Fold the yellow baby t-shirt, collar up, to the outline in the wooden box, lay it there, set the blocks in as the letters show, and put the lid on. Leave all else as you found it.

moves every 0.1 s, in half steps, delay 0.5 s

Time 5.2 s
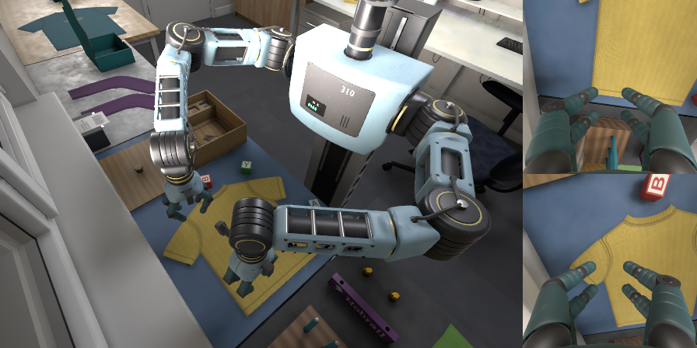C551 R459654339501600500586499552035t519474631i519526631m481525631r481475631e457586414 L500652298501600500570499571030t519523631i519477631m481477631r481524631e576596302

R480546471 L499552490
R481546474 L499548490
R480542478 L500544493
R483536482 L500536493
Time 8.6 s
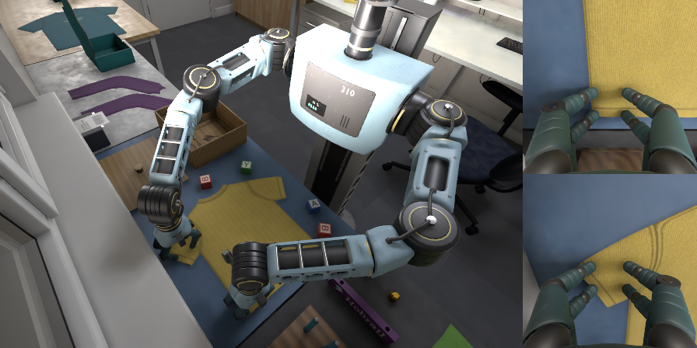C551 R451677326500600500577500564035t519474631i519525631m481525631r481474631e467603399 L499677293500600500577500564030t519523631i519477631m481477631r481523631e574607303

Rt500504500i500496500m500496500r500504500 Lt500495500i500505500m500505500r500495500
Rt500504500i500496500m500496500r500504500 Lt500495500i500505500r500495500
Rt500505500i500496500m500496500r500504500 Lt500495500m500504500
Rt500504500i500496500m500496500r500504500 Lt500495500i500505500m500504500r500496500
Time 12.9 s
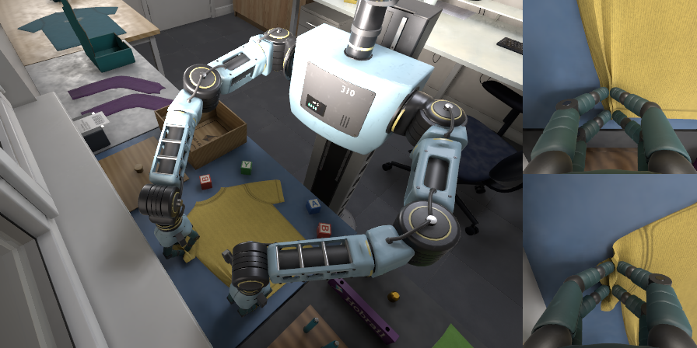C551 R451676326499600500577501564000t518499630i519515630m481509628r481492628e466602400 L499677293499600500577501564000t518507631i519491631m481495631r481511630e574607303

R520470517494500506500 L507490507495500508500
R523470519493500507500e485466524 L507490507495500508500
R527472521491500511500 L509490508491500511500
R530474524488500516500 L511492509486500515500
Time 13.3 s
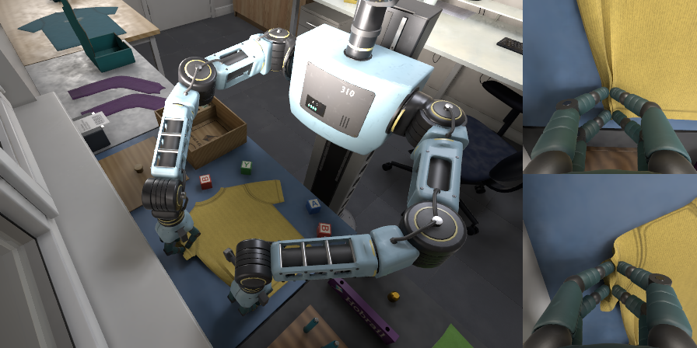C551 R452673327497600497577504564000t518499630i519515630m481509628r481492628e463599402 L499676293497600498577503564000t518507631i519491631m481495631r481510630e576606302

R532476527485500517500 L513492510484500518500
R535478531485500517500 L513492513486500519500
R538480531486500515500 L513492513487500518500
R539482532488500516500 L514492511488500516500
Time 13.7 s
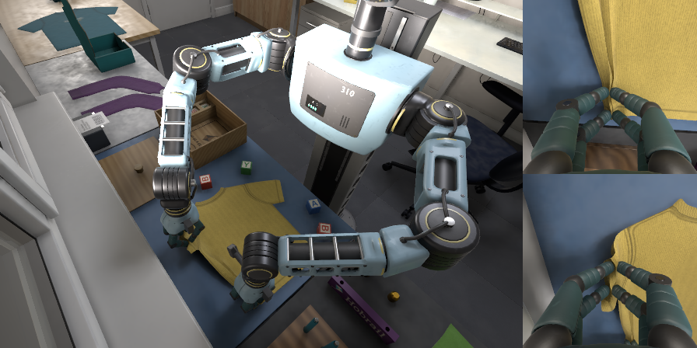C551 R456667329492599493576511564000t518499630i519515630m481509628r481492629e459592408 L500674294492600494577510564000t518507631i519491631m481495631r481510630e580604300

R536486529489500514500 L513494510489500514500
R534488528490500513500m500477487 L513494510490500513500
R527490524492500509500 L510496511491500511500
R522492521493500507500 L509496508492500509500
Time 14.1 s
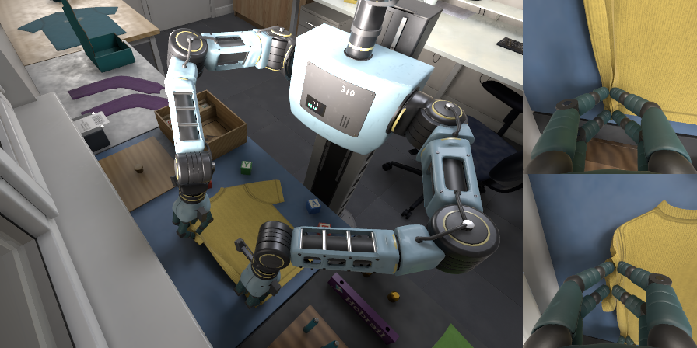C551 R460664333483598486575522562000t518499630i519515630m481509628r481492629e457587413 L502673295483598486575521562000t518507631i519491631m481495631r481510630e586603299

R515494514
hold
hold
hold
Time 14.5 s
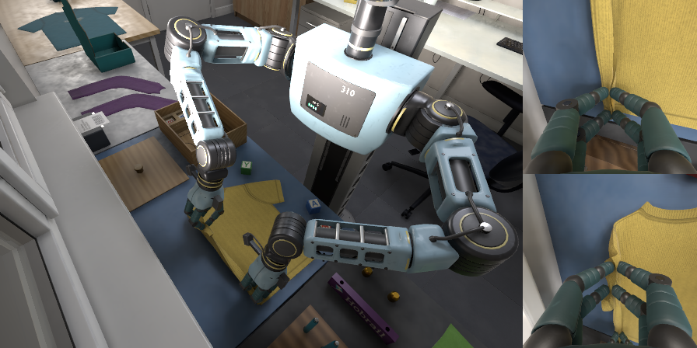C551 R467661338474594478572534560000t518499630i519515630m481509628r481492629e456582418 L504672296474594479573533560000t518507631i519491631m481495631r481510630e592603297

hold
hold
L501498503
hold
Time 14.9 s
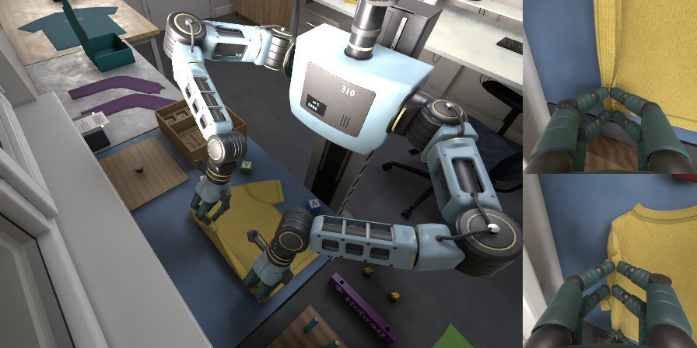C551 R469660340472593476571537559000t518499630i519515630m481509628r481492629e456581419 L504672297471593476571537559000t518507631i519491631m481495631r481510630e594603297

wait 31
R506500506498500503500 L502500504499500502500
R509502508496500507500 L504500505497500505500
R514504511492500509500 L507500507493500507500
R517504515490500513500 L508498505492500509500
R520506517489500514500e506490494 L509500508491500511500
R522508518488500516500e508488491 L509500508491500511500
R523508519485500517500 L511500509490500513500
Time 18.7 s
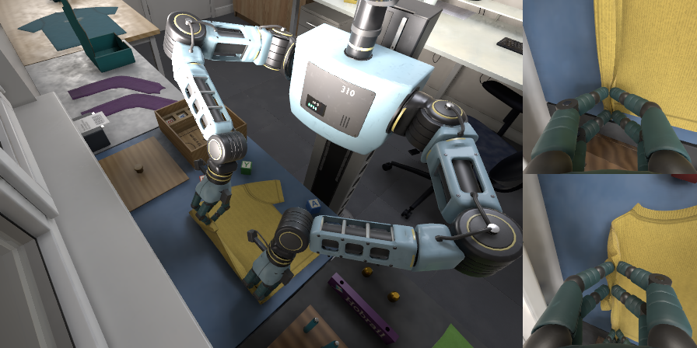C551 R469660340471593476571538559000t518499630i519515630m481509628r481492629e456581419 L504672297471593476571537559000t518507631i519491631m481495631r481510630e594603297

R525512520484500518500 L513500510489500514500
R525514520483500520500 L513500510488500516500
R523516519483500520500 L511500512486500515500
R523516519483500520500 L513500510486498515500r500472483
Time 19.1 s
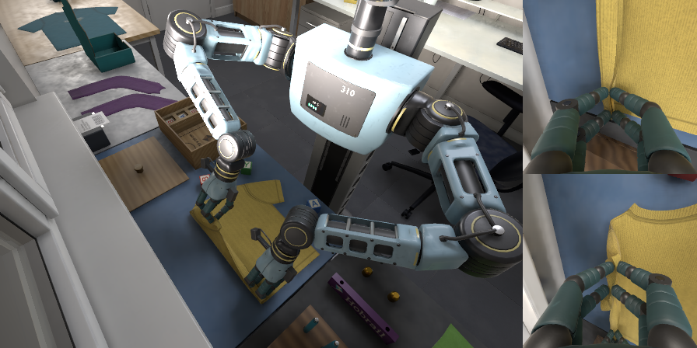C551 R471661342465589471568545557000t518499630i519515630m481509628r481492629e456580419 L505672298467590473570543558000t518507631i519491631m481495631r481510630e596603297

R521516520483500520500 L511500512488500516500
R520518517486500519500 L511502512489500514500
R518520516487500518500 L511504512490500513500
R518520513488500516500 L511504509491500511500
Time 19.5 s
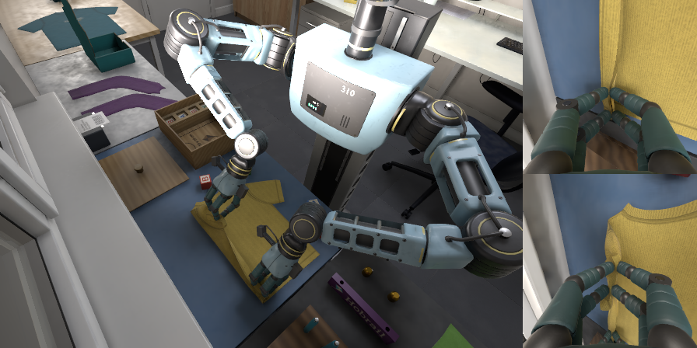C551 R476663345455581462562559552000t518499630i519515630m481508628r481492629e458579415 L507672299459585466565553554000t518507631i519491631m481495631r481510630e601605297

R517522515487500513500 L509506508491500511500
R515522514487500513500 L509506508492500509500
R514522511490500513500 L506504509492500509500
R511520509491500511500e518522471 L506504509493500507500
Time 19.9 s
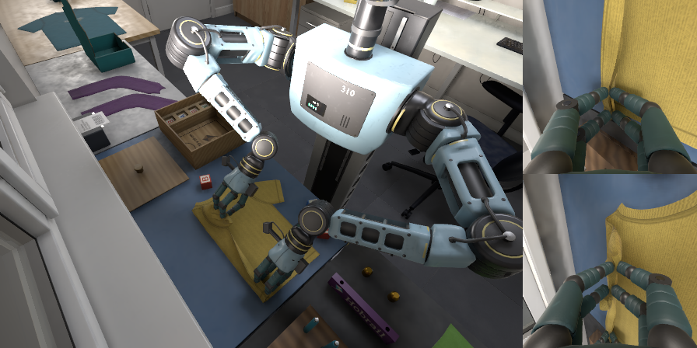C551 R479666348446571455555570546000t518499630i519515630m481508628r481492629e460583410 L509672301452578460560562550000t519507631i519491632m481495631r481510630e604607297

R509516508491500511500 L505504508493500507500
R506514506492500509500 L506504506496500507500
R506512506 L504504505497500505500
R504508505497500505500i500470484
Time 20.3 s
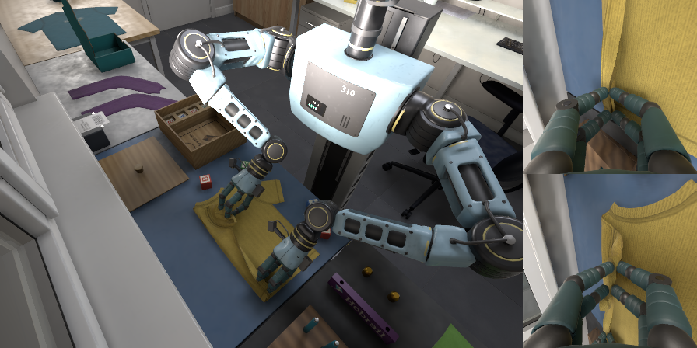C551 R481670350441563450548577541000t518499630i519515630m481508628r481492629e462587405 L510673302447573456556568547000t519507631i519491632m481495631r481510630e606609297

hold
hold
hold
R502500504
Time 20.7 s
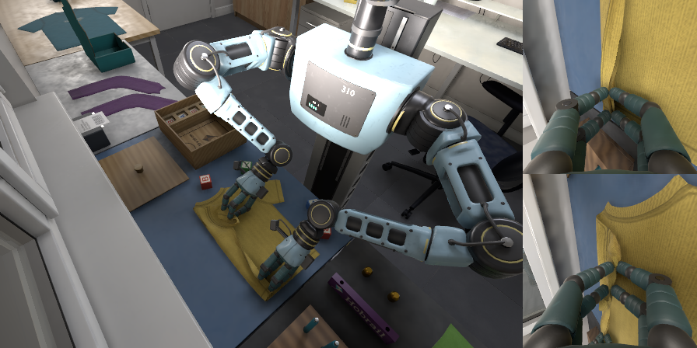C551 R483672351437558447544582537000t518499630i519515630m481508628r481491629e465590402 L511674303445570454553572544000t519507630i519491632m481495631r481510630e607610298

R506500506
R509500508
R508500510
hold
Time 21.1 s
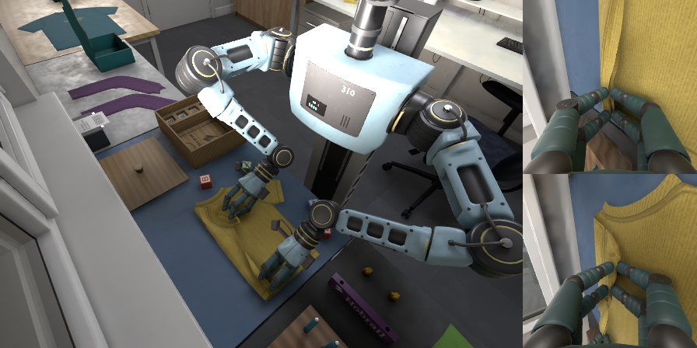C551 R483673351436556447542583536000t518499630i519515630m481508628r481491629e465591401 L511674303444569454553573544000t519507630i519491632m481495631r481510630e607611298

hold
hold
hold
hold
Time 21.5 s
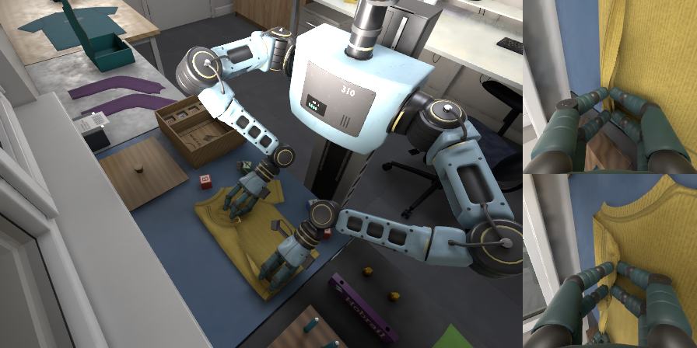C551 R484673352436556447542583536000t518499630i519515630m481508628r481491629e466592400 L511674303444569454553573544000t519507630i519491632m481495631r481510630e607611298

R502498501t500516490i500473486m500481489r500521488 Lt500483490i500529482m500526482r500475485
Rt500501496i500486494m500494496r500507495 Lt500496496i500513492m500509492r500489494
Rt500484501i500502500m500509502r500491501 L502498501t500511500i500493498m500489499r500507500
R501498503t500479501i500509501m500515503r500485502 Lt500516501i500485500m500482500r500514501
Rt500479502i500513502m500517504r500483503 Lt500517502i500482501m500480501r500517502
Rt500489500i500509501m500511502r500490501 L501498503t500509501i500488501m500487501r500511502
Rt500497500m500504501 Li500495500m500495500r500505501
Rm500502500 Lt500503500
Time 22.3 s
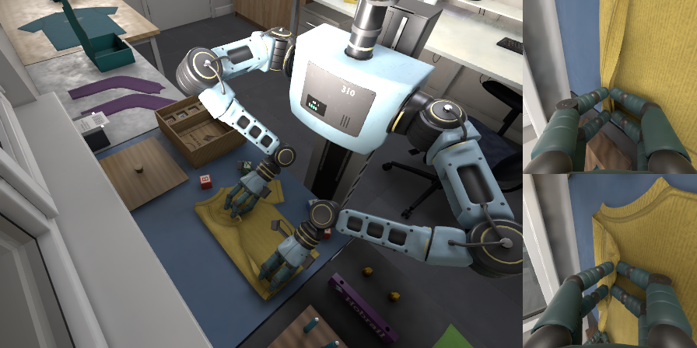C551 R485673352436556447542583536001t518496630i519513630m481508628r481491629e466592400 L511674303444569454553573544000t519508630i519492631m481494630r481509629e607611298

Ri500502501m500502500 Lm500501500r500504501
Rm500503500r500501500 L501500503t500504500
R501498503i500503501 Lt500504501
R501496503 L502498504r500505501
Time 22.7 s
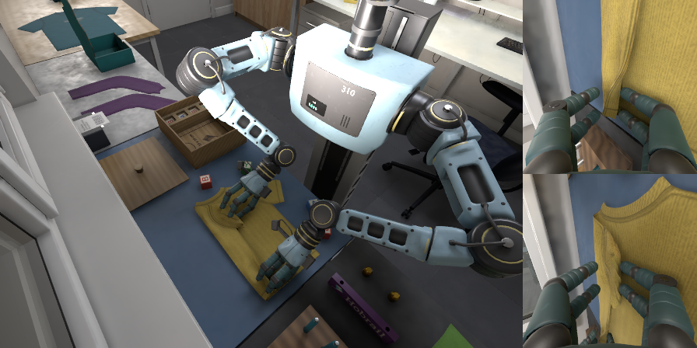C551 R485673352436555447542583536030t518476631i519522631m481522631r481477631e466592400 L511674303444568454552573544029t519522631i519477631m481477631r481521630e607610298

R502496504501500498500m500503501 L502498504
R502496504503500495500m500503501 L504496505502500497500
R506494506505500492500 L506496506504500493500r500504501
R509494508506500490500i500502500 L508496510505500492500
R515494514509500489500i500501500m500501500 L511496512508500491500
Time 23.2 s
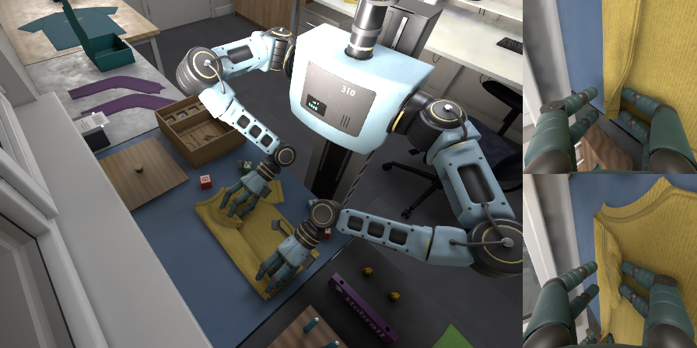C551 R485673352436556447542583536030t518476631i519522631m481523631r481477631e466592400 L511674303444568454552573544031t519523631i519476631m481476631r481522631e607610298

R518494516509500489500i500499500m500499500 L513494513508500491500
R519492519509500489500 L515492514508500491500
R522490518509500489500 L517490515508500491500t500499500i500501500m500501500r500499500
R522490518510500487500e493488512 L517490515508500491500t500495499i500506499m500506499r500492498
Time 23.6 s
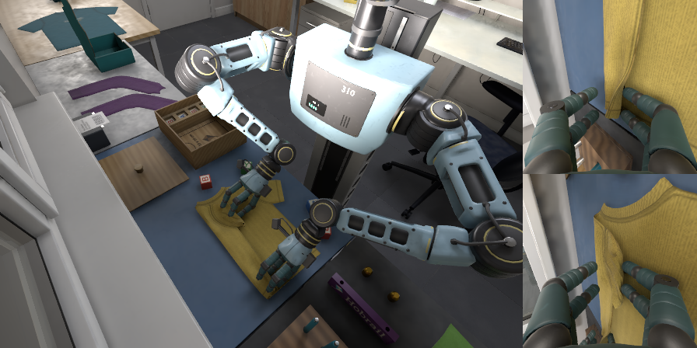C551 R485672353438559448546580538032t518476631i519525631m481525631r481477631e465591402 L512673303446571455555570545033t519525631i519476631m481477631r481525631e608609298

R521490520511500486500e494484513 L517490515509500489500t500491498i500511497m500511497r500486496
R521488520515500483500 L515486514511500486500t500492498i500511497m500511497r500487496
R519484519518500478500 L515484514513500482500t500502501i500496501m500495501r500504501
R520480517520500475500 L515480514515500479500
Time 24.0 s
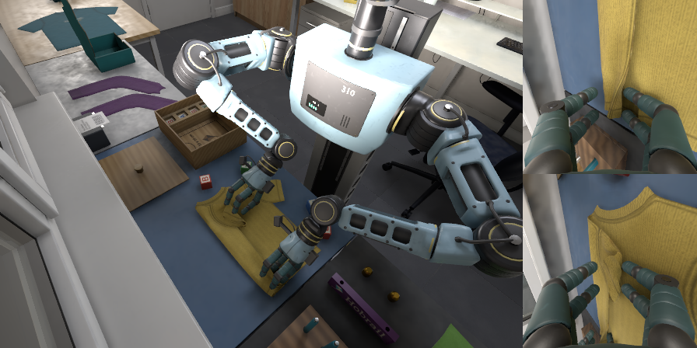C551 R488672355442565451550576542032t518476631i519524631m481524631r481477631e464590403 L514672305449575458558566548034t519526631i519476631m481477631r481526632e608608298

R520476517521500473500 L514476516515500479500t500505501
R522474518520500475500 L515472514518500478500m500496501
R521470520520500475500 L515470514518500478500
R522468521521500473500 L516468512518500478500
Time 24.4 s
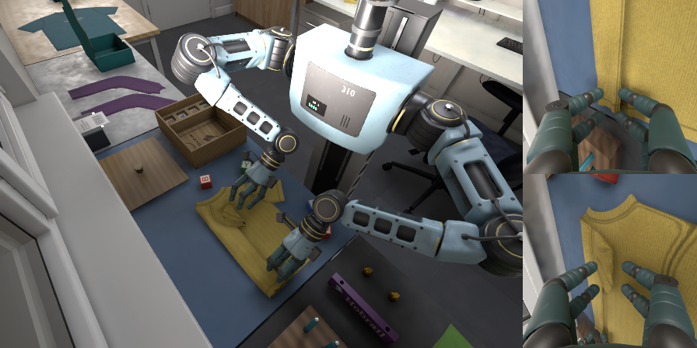C551 R492670358448573456556568547031t518476631i519524631m481524631r481477631e462587405 L517671308454581463562559552016t519518630i519485628m481486629r481514629e609606297

R522466521521500473500 L517466515517500480500e488474497
R520472517518500478500 L512470515513500482500
R513482510
hold
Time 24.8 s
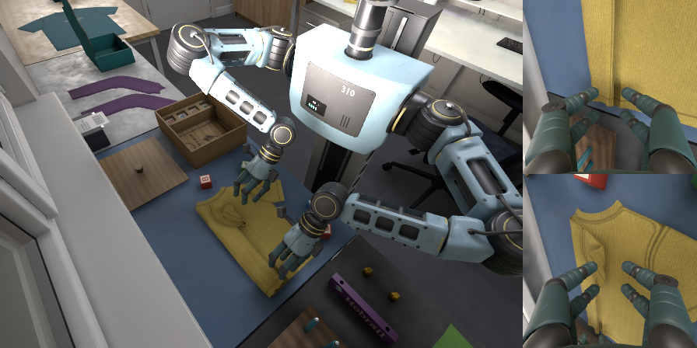C551 R496666362461586467566551555031t518476631i519524631m481524631r481477631e458583413 L520666310466590472569544558030t519523631i519477631m481477631r481523631e608602297

hold
hold
R501500503
hold
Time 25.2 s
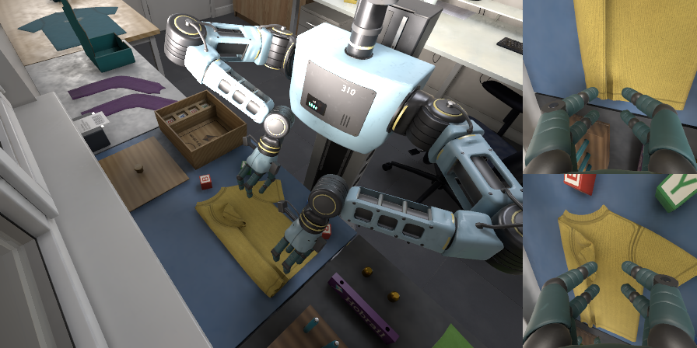C551 R499661365472593476571536560031t518476631i519524631m481524631r481477631e456581417 L523662312475595480573532561030t519523631i519477631m481477631r481524631e607599297

hold
R501500503
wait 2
R506500506502500497500t500499500i500501500m500501500r500499501 L507498504501500498500t500501500i500499500m500499500r500501500
R511500509503500495500 L511498509505500496500
R518500513507500493500r500499500 L516500512506500494500t500501500
R523500517508500491500 L518500516507500493500i500499500
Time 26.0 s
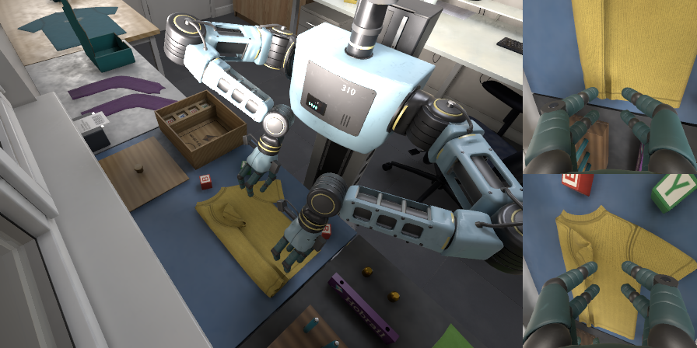C551 R500661365473594478572535560031t518476631i519524631m481524631r481477631e456581418 L523662312476595480573531561030t519523631i519477631m481477631r481524631e607598297

R526502519509500489500 L521502520508500491500
R528504522510500487500 L522502521509500489500
R530506524511500486500 L524506522510500487500
R532508525511500486500 L526508523511500486500
R535512524512500484500 L527510524512500484500
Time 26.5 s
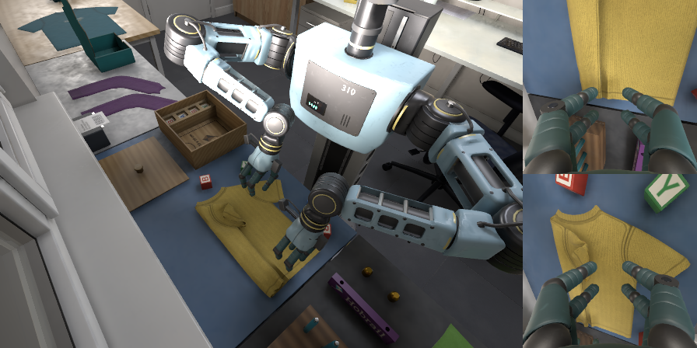C551 R502661367477595481573530561033t518475631i519524631m481525631r481476631e456582418 L525662314479596483574527562032t519524631i519476631m481476631r481524631e607598297

R535514524512500484500 L526510526512500484500
R532514525514500485500 L525512525511500486500
R530516524512500484500e503514495 L523514524510500487500
R527520521511500486500 L524520522509500489500e497504498
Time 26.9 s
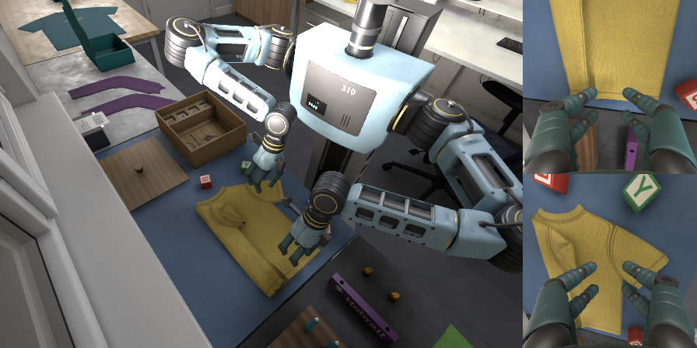C551 R507662370484598487575521563033t518475631i519524631m481525631r481476631e456583417 L529663318486598489576518563033t519524631i519476631m481476631r481524631e608598297

R526524519509500489500 L522526521506500490500
R523528517 L520528517504500493500
R521532515503500495500 L515530517503500495500
R516530512503500495500 L513526513504500498500
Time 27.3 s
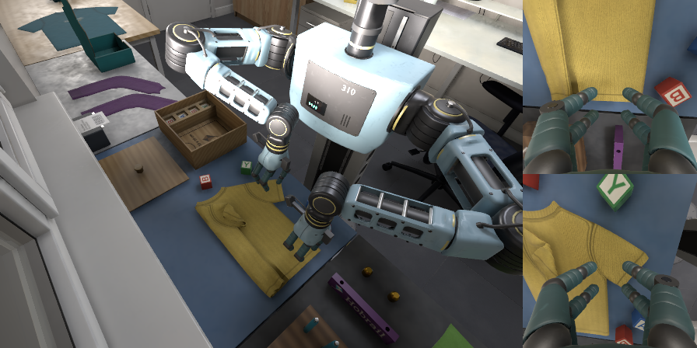C551 R512664374492599493576510564033t518475631i519524631m481525631r481476631e456586417 L533665321493600495577509564033t519524631i519476631m481476631r481524631e607599297

R513526510 L510522511504500498500
R507516507 L507514507
hold
hold
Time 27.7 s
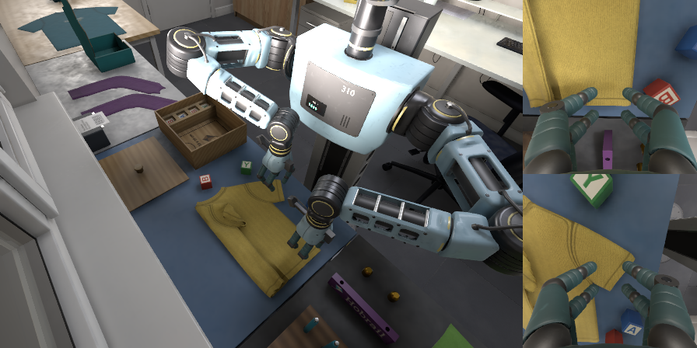C551 R517670377498600498577503564033t518475631i519524631m481525631r481476631e456589414 L537670325499600499577502564033t519524631i519476631m481476631r481524631e607600297

hold
hold
hold
hold
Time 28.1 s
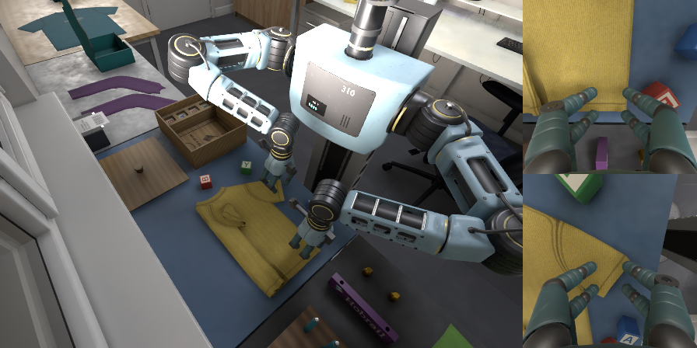C551 R519673378500600500577501564033t518475631i519524631m481525631r481476631e456591413 L538673326500600501577500564033t519524631i519476631m481476631r481524631e607602297

R500498500
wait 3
R501502503 L499502502
R501506503 L499504502
R501508503 L501508503
R500510500 L501510503
R500512500 L501512503
R500514500 L501512503
R499514502 L502512501
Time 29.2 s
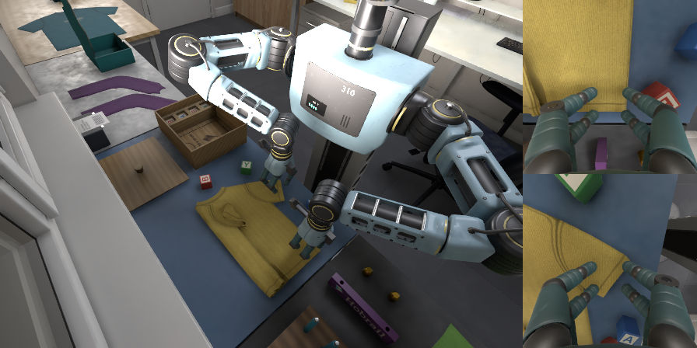C551 R519673378500600500577500564033t518475631i519524631m481525631r481476631e456591413 L538673326500600501577500564033t519524631i519476631m481476631r481524631e607602297

R499512502 L500512500
R501510503 L500510500
R502508501
L501504503
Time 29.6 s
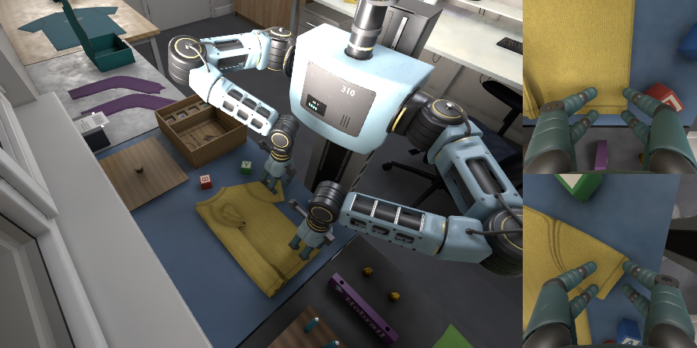C551 R519675378500600500577500564033t518475631i519524631m481525631r481476631e457592413 L538675326500600501577500564033t519524631i519476631m481476631r481524631e607602297

Lm500499500
hold
Rt500501500
hold
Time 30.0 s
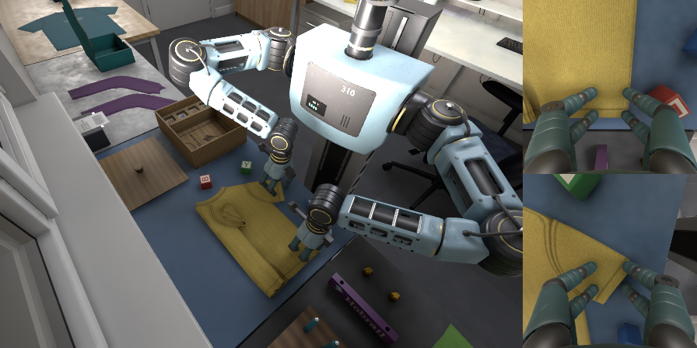C551 R519677378500600500577500564033t518475631i519524631m481525631r481476631e457594412 L538677326500600501577500564033t519524631i519476631m481476631r481524631e607603297

Rr500500501
Rt500505500i500495500m500494499r500504500 Lt500495500i500504500m500504500r500495500
Rm500494500
Rt500505500r500505500 Li500504500r500495500
Rt500505500i500495500m500495500r500505500 Lt500495500i500504500m500504500r500495500
Rt500505500m500495500r500505500 Lt500495500i500504500m500504500r500495500
Rt500505500i500496500m500495500r500505500 L502502501t500495500i500504500r500495500
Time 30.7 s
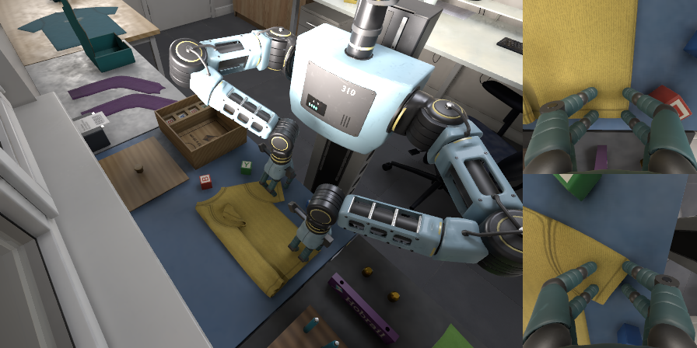C551 R519677378499600500577501564033t518475631i519524631m481525631r481476631e457594412 L538677326500600500577500564032t519524631i519476631m481476631r481524631e607603297

Rt500505500i500496500m500495500r500505500 Lt500495500i500504500m500504500r500495500
Rt500505500i500496500m500495500r500504500 Lt500495500i500504500r500495500
Rt500505500i500496500m500495500r500504500 Lt500495500i500504500m500503500r500495500
Rt500505500i500496500m500495500r500504500 Lt500495500i500499500m500503500r500496500
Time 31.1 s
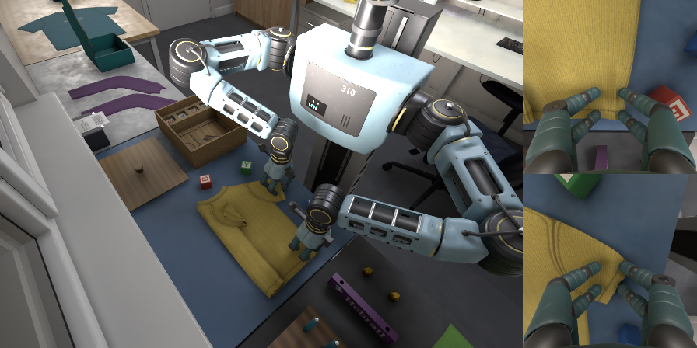C551 R519677378499600500577501564020t518482631i519518631m481517631r481482631e457594412 L538677326500600500577500564020t519517631i519480631m481481631r481518631e606603297

Rt500504500i500496500m500495500r500504500 Lt500495500m500503500r500496500
Rt500504500i500496500m500495499r500504500 Lt500495500m500503500r500496500
Rt500504501i500502501m500495500r500504501 Lt500495500m500498501r500496500
Rt500504500m500495500r500504500 Lt500495500r500496500
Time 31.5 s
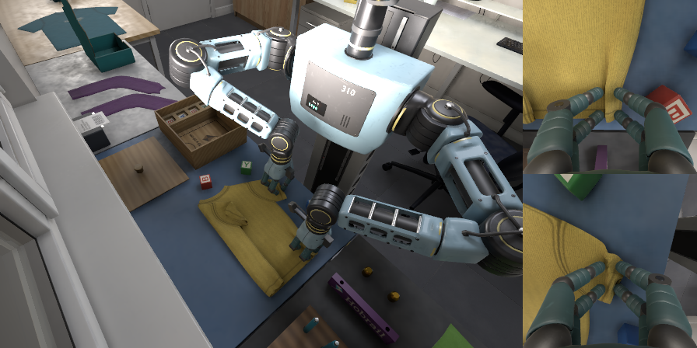C551 R519677378499600500577501564011t518488631i519514631m481512631r481486631e457594412 L538677326500600500577500564010t519511631i519485631m481484630r481512631e607603297

R501504503t500505500m500494500r500505500 Lt500495500r500496500
Rt500506500m500493499r500504500 Lr500495500
Ri500501500m500497499r500502500 Li500499501
Rt500503498i500494498m500491496r500508497 Lt500497498i500504499m500504499r500496498
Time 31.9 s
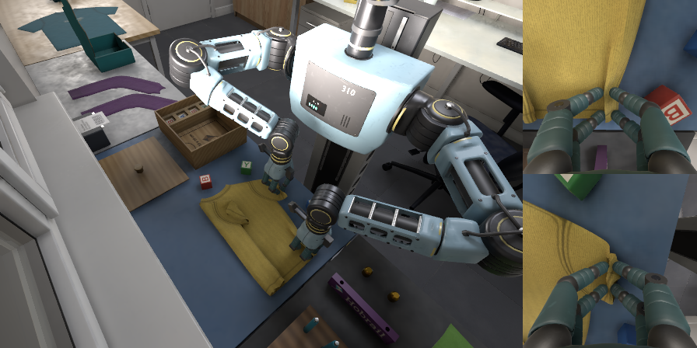C551 R519677378499600499577501564003t518492631i519511631m481508631r481490631e457594412 L538677326500600500577500564006t518506631i519484630m481487630r481509631e607603297

Rt500506496i500487496m500485493r500514494 Lt500494497i500510497m500510497r500492496
Rt500508495i500483494m500482491r500517492 Lt500492496i500513496m500513496r500489494
hold
Rr500517493
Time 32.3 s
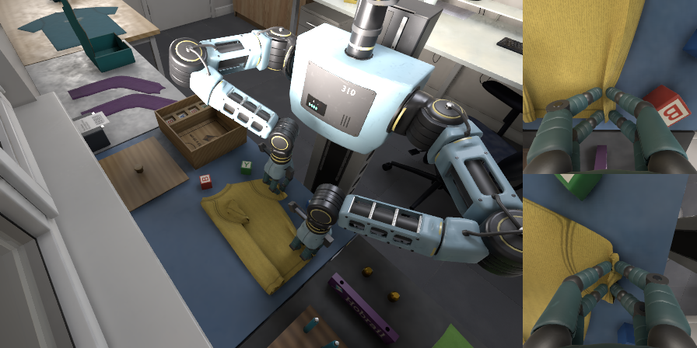C551 R519677378499600499577501564002t518496632i519514631m481507633r481490632e457594412 L538677326500600500577500564003t518501631i519483630m481485631r481505631e607603297

hold
Lm500512495
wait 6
R501504503
hold
hold
hold
hold
hold
R501500503501500498500t500515493i500478490m500475486r500524488 L501500503501500498500t500487493i500519492m500519491r500481489
R499496502t500521488i500469482m500466477r500533479 Lt500481488i500529485m500528484r500472481
R499492502504500498500t500522487i500468481m500465476r500534478 L500498500502500497500t500480487i500530484m500529483r500472480
R497488501 L500496500r500471480
R498484499502500497500 L500496500502500497500m500529483
R497482498502500497500 L499494502502500497500
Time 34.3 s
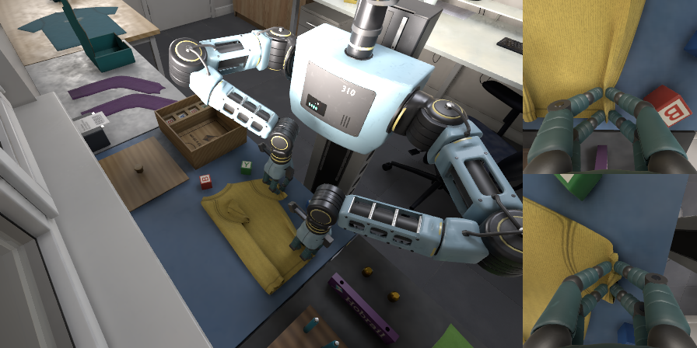C551 R519677378500600499577501564000t518496631i519512631m481507633r481490632e457594413 L538677326499600500577500564000t518501631i519484631m481487630r481504631e607603297

R497480498502500497500 L499494502502500497500
R494480499502500497500 L497494501502500497500
R492478497502500497500 L498494499502500497500
R490478494504500498500 L498492499503500495500
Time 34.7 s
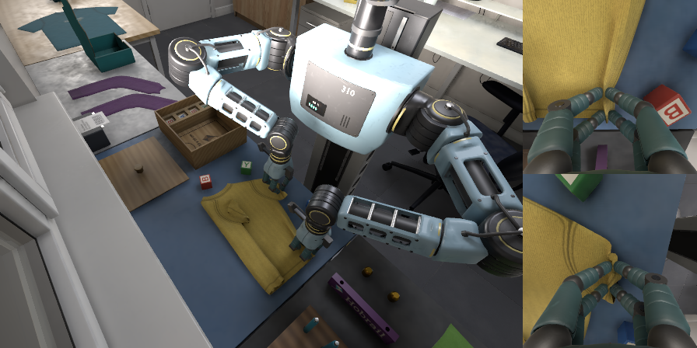C551 R518675378501600501577499564000t518496631i519512631m481506633r481491632e456593413 L538677326501600501577498564000t518500631i519484630m481487630r481504631e606603297

R488478493505500496500 L498492499503500495500
R489478491 L497492498505500496500
R486478492503500495500 L495492497505500496500
R486476489504500493500 L495492497506500494500
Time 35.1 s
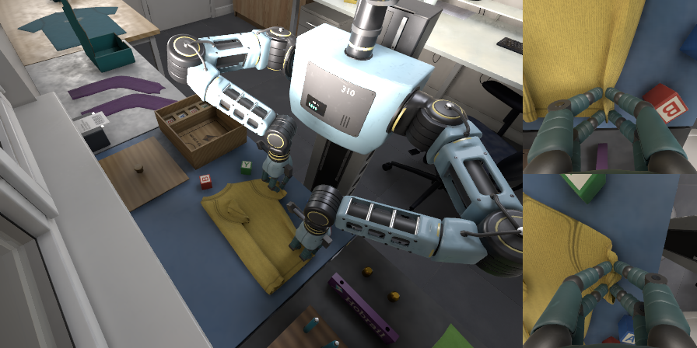C551 R518672377503600502577496564000t518496631i519512631m481506633r481491632e455592416 L538676325503600503577496564000t518500631i519485630m481488630r481504631e605603297

R481474486508500491500 L495492497506500490500
R476474482509500489500 L493492496510500487500
R472474478511500486500 L490492494511500486500
R468474475511500486500 L488492493512500484500
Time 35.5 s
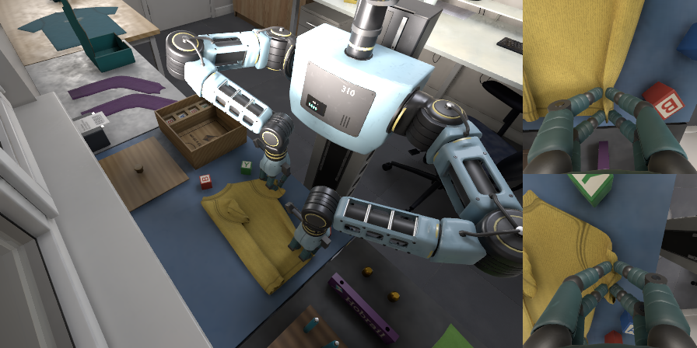C551 R516668376505600504577493564000t518496631i519512631m481506633r481491632e454590417 L537675325506600505577492564000t518500631i519485630m481488630r481504631e604603297

R465476473512500484500 L488492493512500484500
R461478471511500486500 L488492493513500482500
R460484470512500484500 L486494492513500482500
R461488468514500485500 L486494492513500482500
